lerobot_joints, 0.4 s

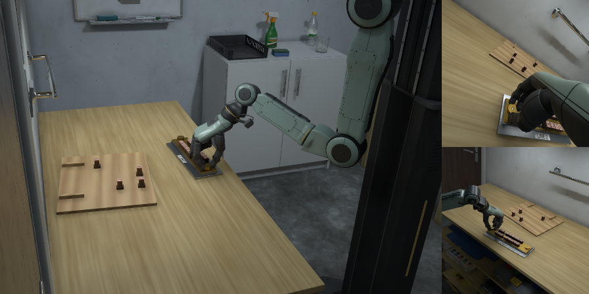R joints 46 -4 116 22 -82 -35, 439 -240 40, 0 0 -100, 99 -13 0, 13, tips 17 39 148, 31 74 150, 8 69 148, -14 52 68. Torso joints 653. Base. Camera 795 1111 774, -25 -86 -43, -96 26 4
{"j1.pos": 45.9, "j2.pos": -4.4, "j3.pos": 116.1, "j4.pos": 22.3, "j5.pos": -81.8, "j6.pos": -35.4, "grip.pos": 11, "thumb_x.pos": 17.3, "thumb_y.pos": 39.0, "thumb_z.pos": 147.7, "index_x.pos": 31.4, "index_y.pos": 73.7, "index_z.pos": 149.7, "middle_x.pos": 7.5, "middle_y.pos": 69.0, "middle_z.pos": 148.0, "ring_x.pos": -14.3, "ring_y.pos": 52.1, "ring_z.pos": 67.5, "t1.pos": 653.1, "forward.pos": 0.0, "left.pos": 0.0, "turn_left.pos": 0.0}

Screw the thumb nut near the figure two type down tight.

{"j1.pos": 45.3, "j2.pos": -5.1, "j3.pos": 116.7, "j4.pos": 20.9, "j5.pos": -80.6, "j6.pos": -33.2, "grip.pos": 0, "thumb_x.pos": 28.8, "thumb_y.pos": 61.3, "thumb_z.pos": 140.4, "index_x.pos": 28.4, "index_y.pos": 60.7, "index_z.pos": 144.7, "middle_x.pos": 7.5, "middle_y.pos": 63.0, "middle_z.pos": 145.0, "ring_x.pos": -14.3, "ring_y.pos": 52.2, "ring_z.pos": 67.6, "t1.pos": 653.1, "forward.pos": 0.0, "left.pos": 0.0, "turn_left.pos": 0.0}
